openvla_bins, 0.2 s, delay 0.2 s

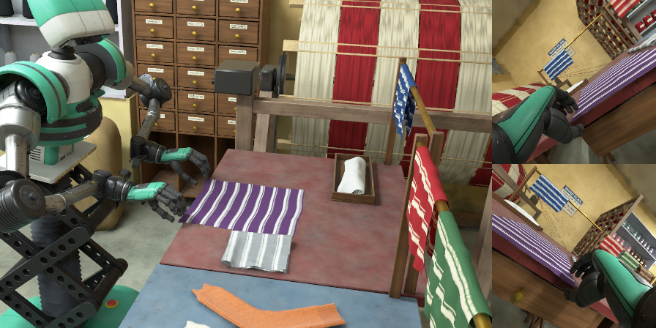R -192 136 1467, 65 75 17, 74 -56 -37, 30, tips 15 24 124, 21 69 125, 4 69 125, -13 70 122, -27 71 110. L -148 43 1692, 64 74 19, -74 54 39, 30, tips 15 -24 124, 21 -69 125, 4 -70 125, -13 -70 122, -27 -72 109. Base. Camera 1513, 3 -92 -39

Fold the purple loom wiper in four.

132 129 128 128 128 128 62 128 129 128 128 128 128 128 127 128 128 128 128 128 128 128 132 129 129 128 128 128 58 128 127 128 128 129 128 128 129 128 128 128 128 128 128 128 128 128 128
